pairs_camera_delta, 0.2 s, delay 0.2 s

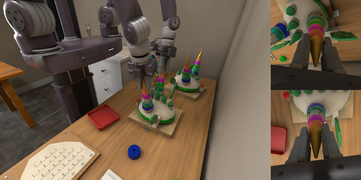R 41 -16 520, 16 71 69, 88 21 -42, 24. L 143 -103 658, -12 94 31, 87 -6 49, 24. Base. Camera 1251, -3 -86 -51

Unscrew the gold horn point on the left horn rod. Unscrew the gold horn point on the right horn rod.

R: position x=+0 y=+1 z=-2 rotation rx=-9.4 ry=-40.7 rz=-39.2 grip=-10 | L: position x=+1 y=+0 z=+0 rotation rx=+6.5 ry=-53.3 rz=-17.8 grip=-24 | base forward=+0 left=+0 turn_left=+0.0
